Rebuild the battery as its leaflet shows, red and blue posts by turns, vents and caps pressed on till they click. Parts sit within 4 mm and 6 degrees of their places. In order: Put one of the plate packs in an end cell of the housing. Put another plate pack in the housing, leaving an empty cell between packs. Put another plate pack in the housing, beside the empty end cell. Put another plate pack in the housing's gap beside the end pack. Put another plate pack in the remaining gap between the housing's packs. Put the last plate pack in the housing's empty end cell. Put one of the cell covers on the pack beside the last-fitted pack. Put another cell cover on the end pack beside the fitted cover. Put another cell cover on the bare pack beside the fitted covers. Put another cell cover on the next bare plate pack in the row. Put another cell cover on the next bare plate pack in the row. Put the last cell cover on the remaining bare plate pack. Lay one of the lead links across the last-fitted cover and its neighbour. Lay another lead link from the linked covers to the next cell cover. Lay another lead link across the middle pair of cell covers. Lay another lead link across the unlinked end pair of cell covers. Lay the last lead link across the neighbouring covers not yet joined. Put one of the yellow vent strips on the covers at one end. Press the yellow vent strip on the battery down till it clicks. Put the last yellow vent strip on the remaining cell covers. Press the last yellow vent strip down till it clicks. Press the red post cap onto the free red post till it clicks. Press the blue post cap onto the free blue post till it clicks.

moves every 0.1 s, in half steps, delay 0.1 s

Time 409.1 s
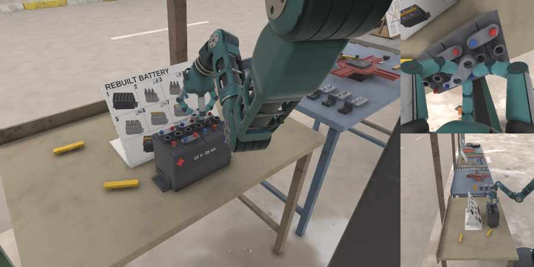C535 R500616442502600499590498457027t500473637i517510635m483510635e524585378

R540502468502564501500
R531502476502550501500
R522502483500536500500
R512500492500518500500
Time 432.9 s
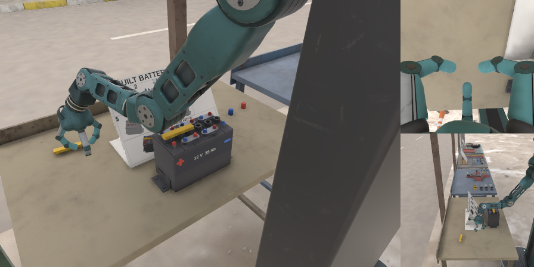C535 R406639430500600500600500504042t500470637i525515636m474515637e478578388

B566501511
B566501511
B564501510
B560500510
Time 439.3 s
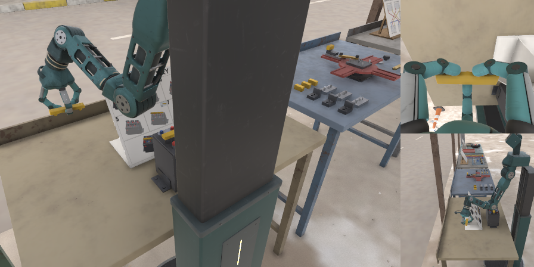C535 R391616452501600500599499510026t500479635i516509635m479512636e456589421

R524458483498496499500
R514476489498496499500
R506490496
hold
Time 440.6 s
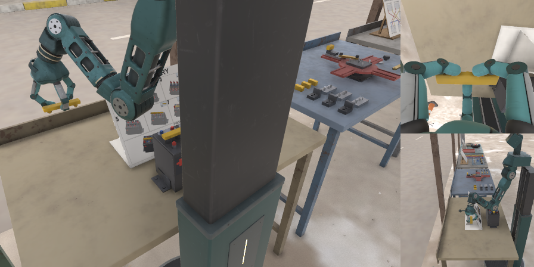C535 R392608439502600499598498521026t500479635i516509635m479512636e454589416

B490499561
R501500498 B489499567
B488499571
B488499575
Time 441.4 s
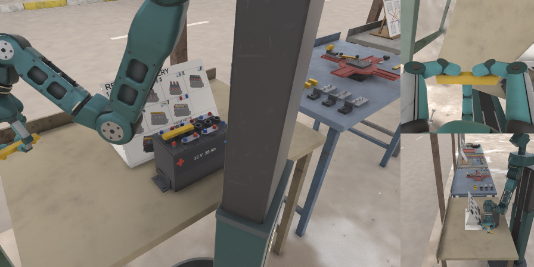C535 R387608386502600500581498559026t500479635i516509635m479512636e453589390

B487499580
B487499578
B487499575
B488499570
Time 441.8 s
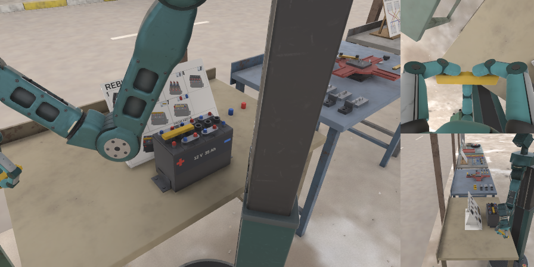C535 R394608355502600501564498577026t500479635i516509635m479512636e457589375

B490499564
B491499558
B492499550
B493499542
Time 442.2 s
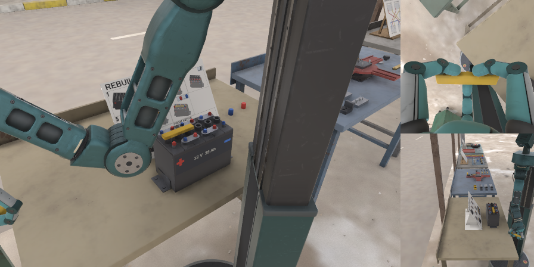C535 R405608331502600501548498588026t500479635i516509635m479512636e463589364

R498500502 B494499534
B495500525
R498500502 B497500515
hold
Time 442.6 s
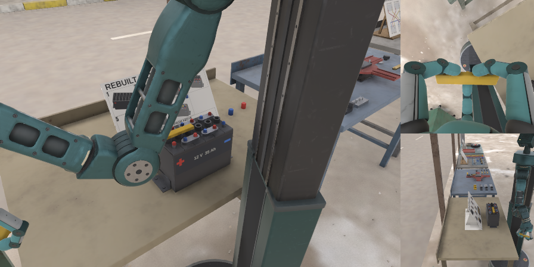C535 R413608320502600502538498592026t500479635i516509635m479512636e467589358

R498500502 B494500497
B484500489
B472500480
B461501471
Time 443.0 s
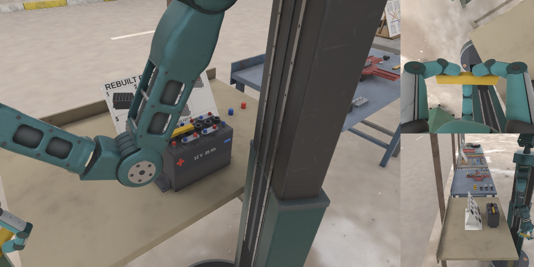C535 R415609321502600502538498592026t500479635i516509635m479512636e470589359

R512494503 B451501464
R508496503 B443502461
B438502458
B435503455
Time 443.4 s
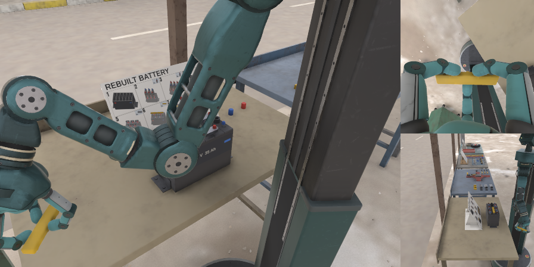C535 R431608333502600501547498588026t500479635i516509635m479512636e489589365

B434503454
B435503456
B438502459
B444502463
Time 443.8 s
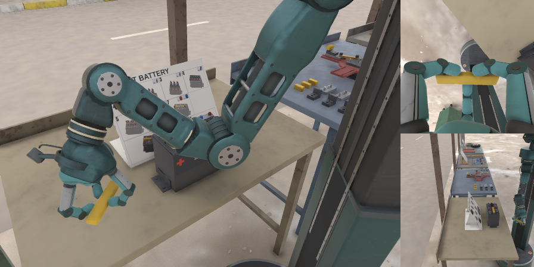C535 R454608347502600501558498581026t500479635i516509635m479512636e516589372

B452502467
B461501474
B472501483
R493504499 B484501490
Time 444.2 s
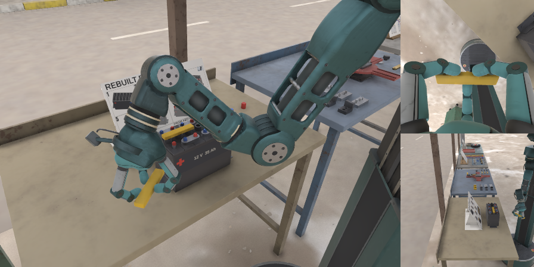C535 R474608355502600501566498575026t500479635i516509635m479512636e536589374

B495501495
B500501492
B501501480
B500501466
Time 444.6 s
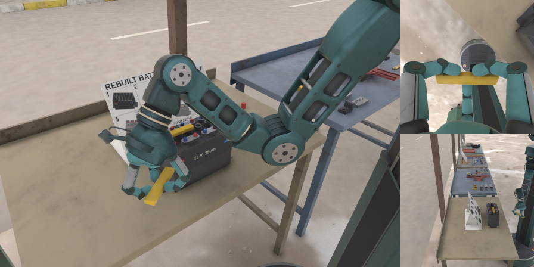C535 R477608357502600501568498573026t500479635i516509635m479512636e540589374

R503498503 B500501454
B500501444
R502498504 B500501436
B500501430
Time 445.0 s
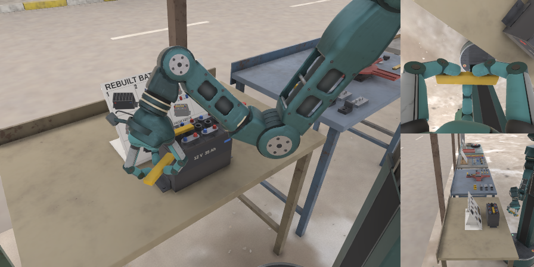C535 R476608373502600501577498564026t500479635i516509635m479512636e541589381

B500501425
B500501422
B500501422
R503498500500502500500 B501501424
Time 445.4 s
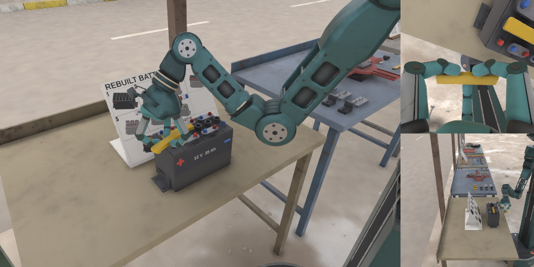C535 R478608400502600500589498545026t500479635i516509635m479512636e544589393

B501501428
R500500500500500500500 B500501434
B500501442
R499500497 B501501452
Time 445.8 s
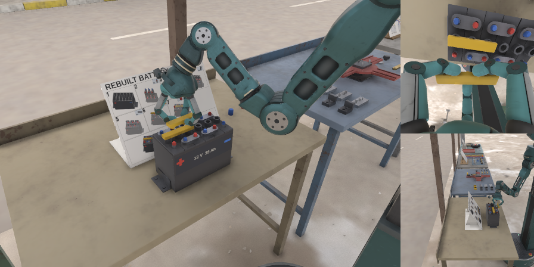C535 R487608424502600499597498524026t500479635i516509635m479512636e550589403

B501501462
B500501474
R498500499 B500501487
B506501497
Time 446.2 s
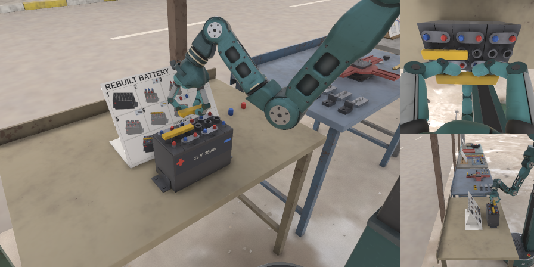C535 R494608436502600499599498513026t500479635i516509635m479512636e554589409

B518501500
B534501498
B546500492
B551500490
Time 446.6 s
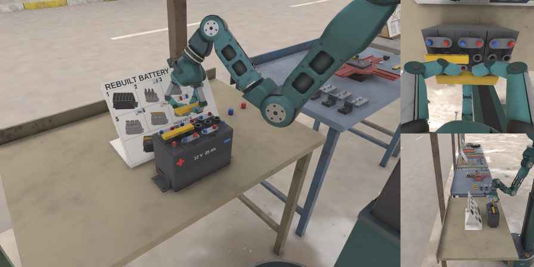C535 R490607439502600500599498514026t500479635i516509635m479512636e549589414

B549499491
B540499491
B525499493
hold
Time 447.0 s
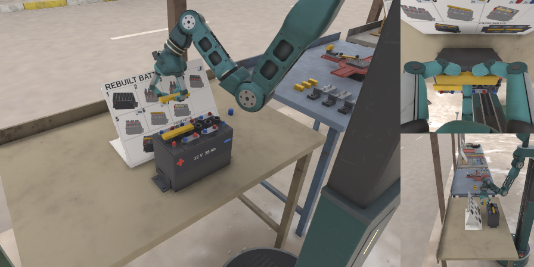C535 R476609460503600498599498513026t500479635i516509635m479512636e537589430

hold
hold
hold
hold
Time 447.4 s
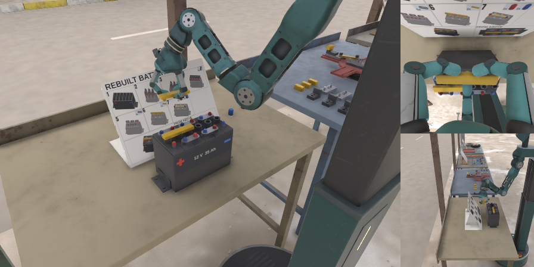C535 R477608460502600499599498511026t500479635i516509635m479512636e536589433

hold
hold
R502498496
hold
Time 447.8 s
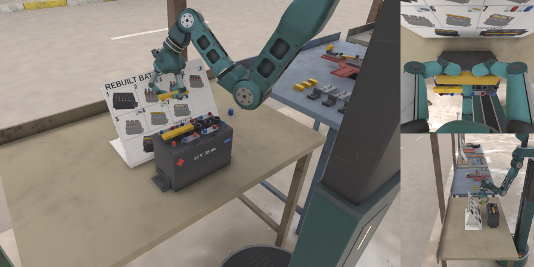C535 R476608461502600499599498512026t500479635i516509635m479512636e536589432

hold
R511502496 B500500500
R522504491
R539508484
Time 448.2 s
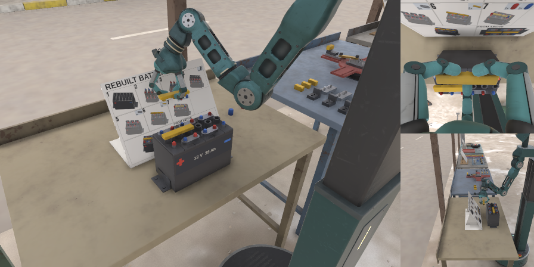C535 R477608460502600499599498512026t500479635i516509635m479512636e537589432

R555508476
R570512468
R579516463
R575520466
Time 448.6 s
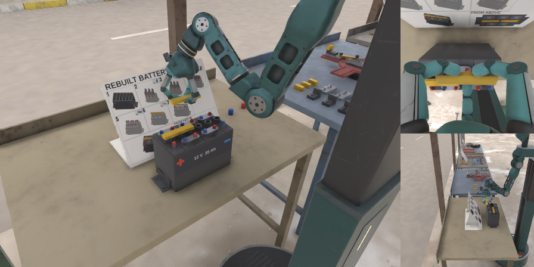C535 R488610455502600499599498512026t500479635i516509635m479512636e546593426

R566520470
R550520476
R533518483
R516510490
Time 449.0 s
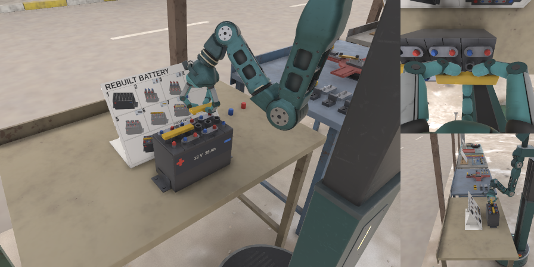C535 R503614449502600499599498512026t500479635i516509635m479512636e559596417

hold
hold
hold
R499514502498496499500
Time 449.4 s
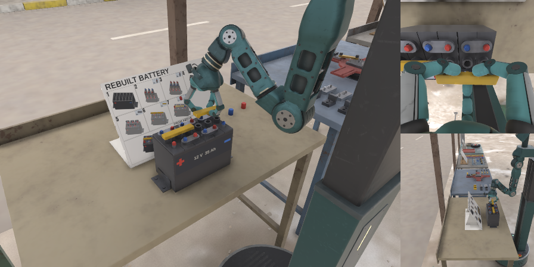C535 R505615447502600499599498512026t500479635i516509635m479512636e561596415

R498526504500492500500
R496526503500490500500
R497522501500492500500
R499520502
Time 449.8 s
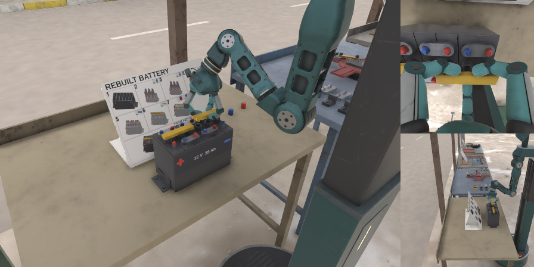C535 R504620448502600499599498517026t500479635i516509635m479512636e562596414

R500518500
R500516500
R500514500
hold
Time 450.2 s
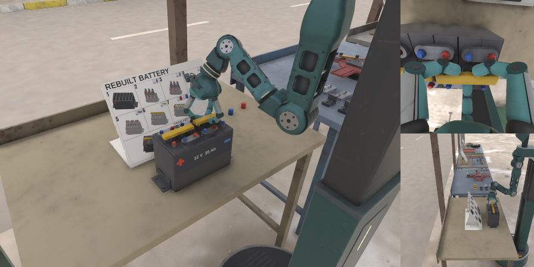C535 R504624448503600499598498518026t500479635i516509635m479512636e564596413

hold
Rm510494495
Rt500501499i498499499m507496497
Rt500496501i505503501m501500499
Rt500492502i509505502m496502500
Rt500492502i510506502m496503500
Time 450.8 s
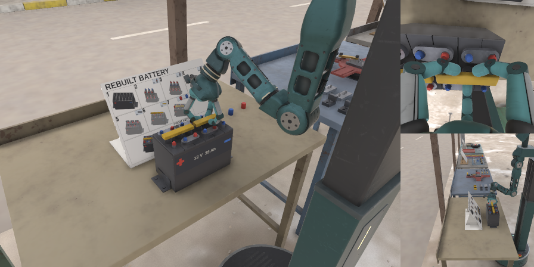C535 R504624448502600499598498518027t500478635i516509634m478512636e564596413

Rt500493502i507504502m495503501
Rt500498500
Rt500499500
Rt500499500i502501501
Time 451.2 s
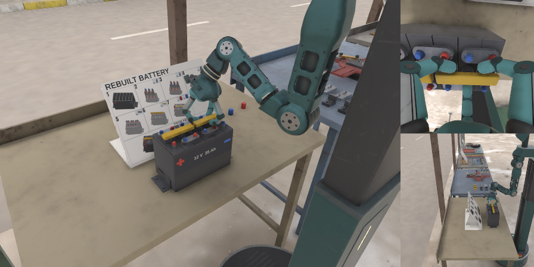C535 R504624448502600499598498518042t500470637i525514636m474515636e564596413

R500494500
R500484500501500503500
R500478500t500501500m500500501
R503480499501500503500t500501500i499500500m501499500
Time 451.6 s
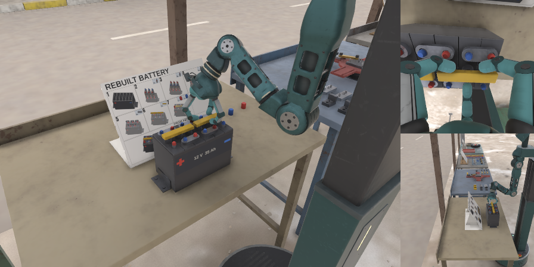C535 R504622448501600499598499518045t500469637i526515637m473516637e564596413

R508486493
R512494484
R514498480
R513504482
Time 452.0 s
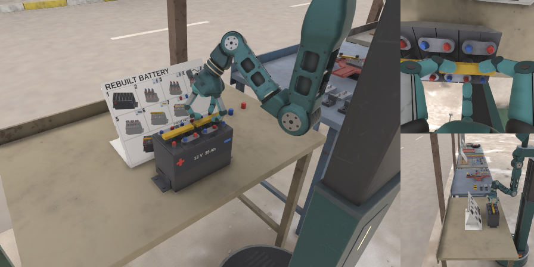C535 R506620446500600500598500518043t500470637i526515637m474515637e565596412

R508514488
R504522496
R501526498
R503532499
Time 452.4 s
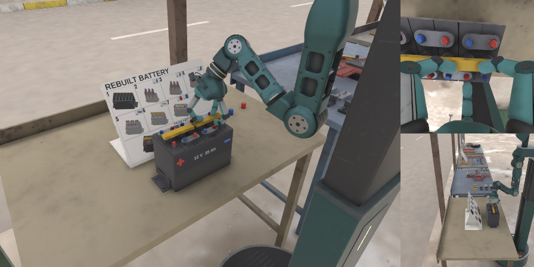C535 R507621444499600500598501518043t500471635i526515635m474515637e568596409

R503536499
R501536498t500501502i499500502m503498499
Rt500503501i496498501m507496497
R503532499t500506501i493496500m509495495
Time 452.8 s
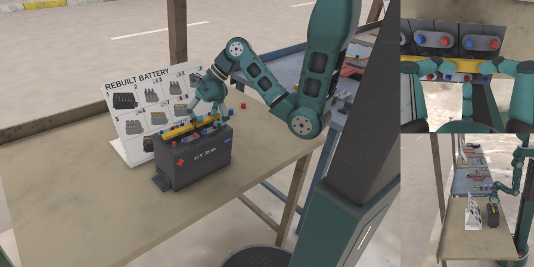C535 R507622444497600502598502518041t500471633i526515632m475514636e569596408

R503522499t500505501
R504508500
R505496498m501500500
R504486500t500500503i500500502m498501502
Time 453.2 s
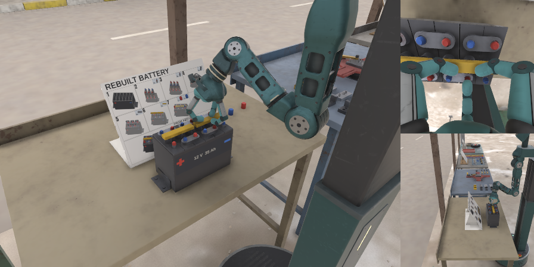C535 R507622444499600500598501518028t500475632i520511632m483510632e569596409

R498484508t500498502i502501502m496502502
R490488515t500495503i506504504m492505504
R484498519
R484504519
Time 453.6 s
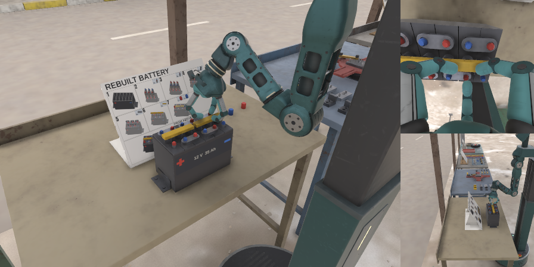C535 R506620446500600500598500518036t500473636i522513635m478513635e566597411

R491514513
R497520505
R503518499
R501514498
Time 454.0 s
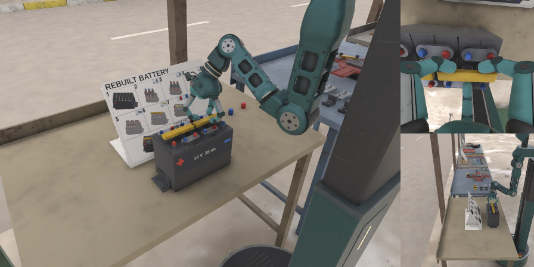C535 R504623448501600499598500518042t500471637i525515636m475515636e564596413

hold
hold
hold
Rt500506500i496498500m504498500
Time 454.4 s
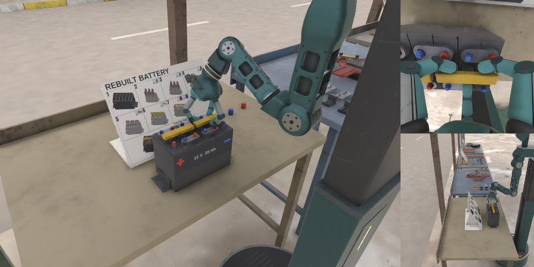C535 R504624448501600500598500518042t500471637i525515636m475515636e565596412

hold
Ri496497500m504498500
Rt500503500i496497500m502499500
Rt500503500i496498500m499500500
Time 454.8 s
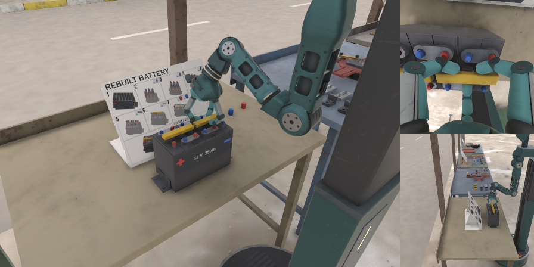C535 R504624448500600500598500518033t500476637i521512636m478513637e565596412

Ri496497500
Rt500504500i496497500
Rt500504499i496497500
Rt500504499i496497500
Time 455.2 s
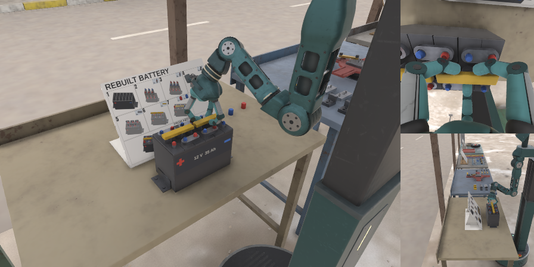C535 R504624448500600500598500518028t500479637i517510637m477514637e565596412

Rt500504499i495497500
Ri500500499
Rt500504499i501501499
Rt500504499
Rt500505499
hold
Rt500505499
Rt500505499
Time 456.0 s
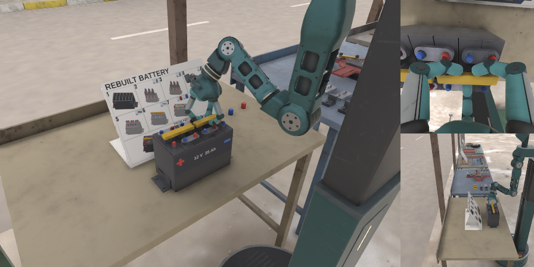C535 R504624448500600500598500518025t500483638i516509636m476514637e565596412

hold
Rt500505498
Rt500506498
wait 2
Rt500506498
hold
Rt500506498
Rt500506498
Rt500507497
hold
Rt500507497
Rm501499499
hold
Rt500507497
hold
Rt500503497
Rt500505495i497498498m505497497
Rt500507494i494496496m508496496
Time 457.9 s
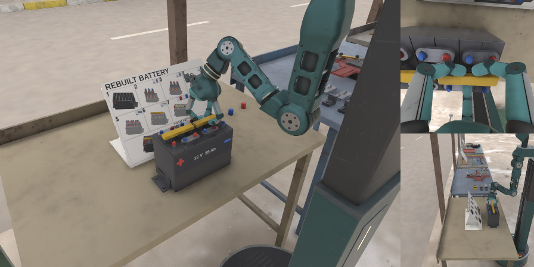C535 R503624448500600500598500518023t500488639i516509636m474515637e565596412

Rt500509493i492496495m509495495
hold
Ri497498498
R508496497
R508494497
R506492496
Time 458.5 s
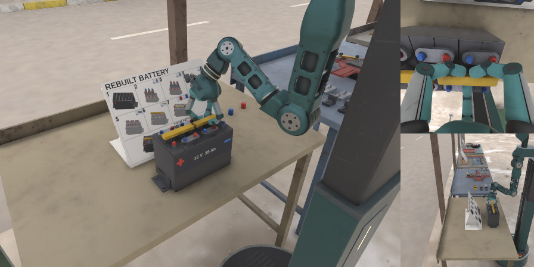C535 R503624448500600500598500518018t500489638i511506634m476514636e565596412

hold
hold
Rt500508494
Rt500502496i501501500m506496497
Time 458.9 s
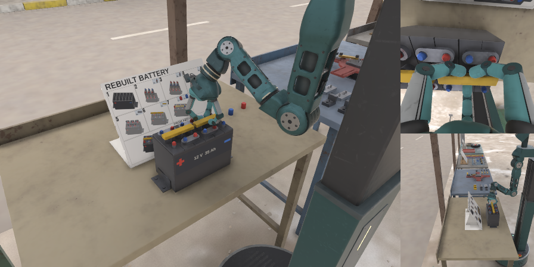C535 R503624448501600500598499518018t500489638i511506634m475514636e565596412

Rt500491499i509505502m502499499
Rt500483499i514508503m499500500
Rt500483499i514508503
Rt500486499i508505501m498501500
Rt500494499
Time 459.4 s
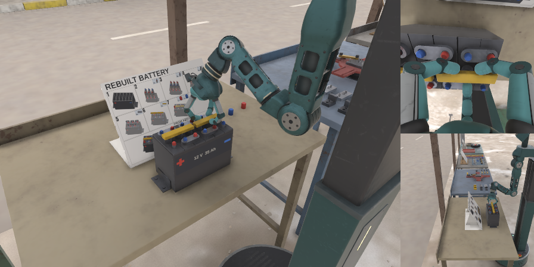C535 R504623448500600500598500518037t500474637i522513636m475514636e565596412

Rt500500499
R499498502t500502500
R502486501t500502500
R503472499
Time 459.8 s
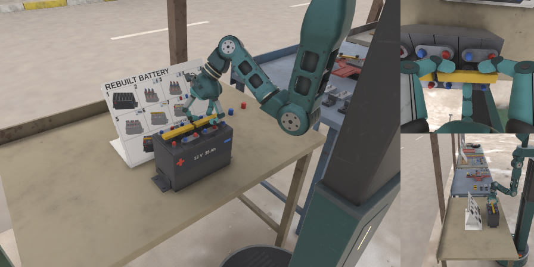C535 R504623448500600500598500518043t500469636i526515636m474515636e565596412

R500458500
R499450502
R500456500
R500470500
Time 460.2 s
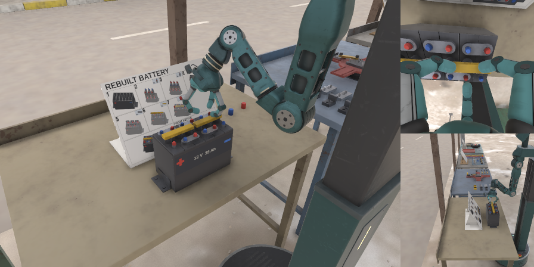C535 R504615448500600500598500518043t500470636i526515636m474515636e561596416

R500484500
hold
hold
hold
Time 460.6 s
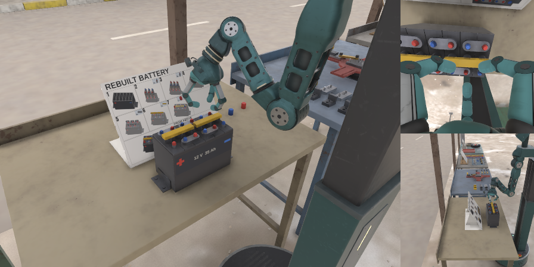C535 R504611448500600500598500518043t500470636i526515636m474515636e559596418

hold
Rt500494506i506503506m495503506
Rt500478515i520512515m480511515
Rt500462517i532519517m468518517
Rt500454510i537521511m463521511
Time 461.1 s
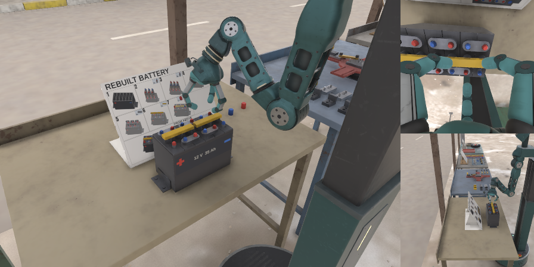C535 R504611448500600500598500518068t500457647i537521647m463521647e559596418

Ri526515503m474515503
Rt500481498i518510498m482510498
hold
Rt500498499
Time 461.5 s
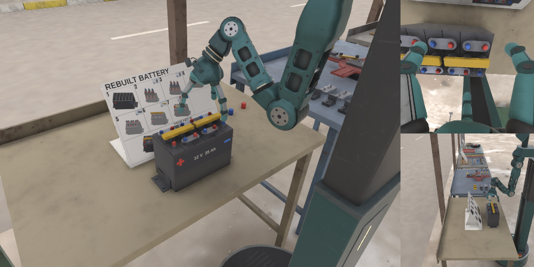C535 R504611448500600500598500518146t500417653i570540653m430540653e559596418

hold
hold
R503500508500502500500t500506500i497498500m502499500
R507500517500506500500t500513500i492496500m507496500
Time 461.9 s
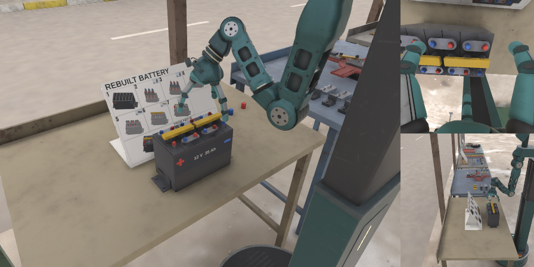C535 R504611448500600500598500518148t500416652i573542652m427542652e559596418

R513502527500510500500t500513500i489494500m510494500
R519504538500512500500t500509500i490494500m510494500
R525504548500516500500t500506500i490494500m510494500
R528504556501520498500t500504500i490494500m510494500
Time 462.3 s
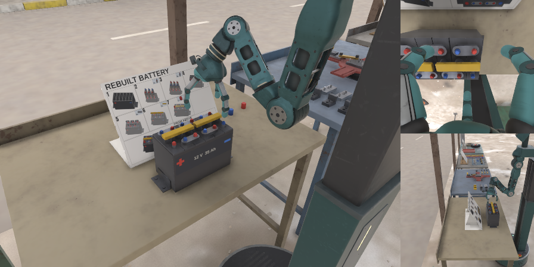C535 R508611455500600499599500511124t500430653i561535653m438536653e559596419

R529506559501520498500t500504500i490494500m510494500
R529508559500520500500t500505500i490494500m510494500
R529510559500522500500t500507500i490494500m510494500
R527512558501522498500t500508500i490494500m510494500
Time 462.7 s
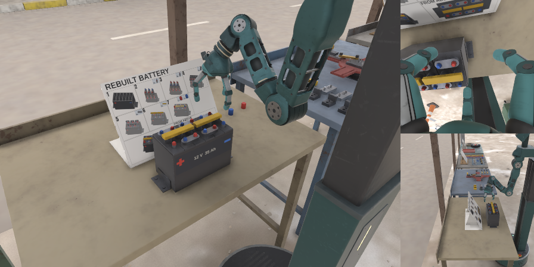C535 R514613467500600499600500495102t500436653i549528653m450529653e559596422

R526514555501522498500t500509500i490494500m510494500
R524516555501524498500t500509500i490494500m510494500
R522516554503524499500t500509500i490494500m510494500
R522516554502522501500t500508500i489494500m511494500
